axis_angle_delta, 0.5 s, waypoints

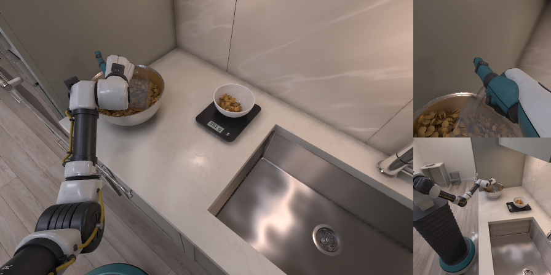R 719 -216 1064, 56 28 -78, 83 -16 53, 0, tips 66 95 79, 23 45 60, 5 46 58, -12 44 54, -29 46 54. Camera 91 -436 1550, 58 -10 -81, -12 -99 4

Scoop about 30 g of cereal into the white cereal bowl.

position: -0.3 -3.0 5.0; rotation: 0.98 -0.18 0.00 23.6; thumb: -0.2 0.1 0.0; index: 0.0 0.1 -0.3; middle: 0.0 0.1 -0.3; ring: 0.0 0.2 -0.2; little: 0.0 0.1 0.0
